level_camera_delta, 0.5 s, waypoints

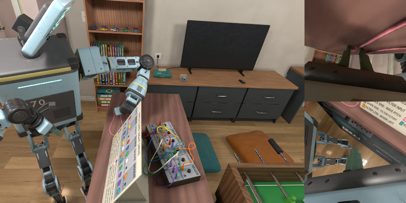R -376 596 610, 33 85 41, 77 0 -63, 0. L -167 766 1009, -34 66 67, -89 1 -45, 23. Base. Camera 781, 4 55 83, 100 -7 0

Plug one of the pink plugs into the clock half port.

R500500500500500500501 L500500500500500500477 B500500500
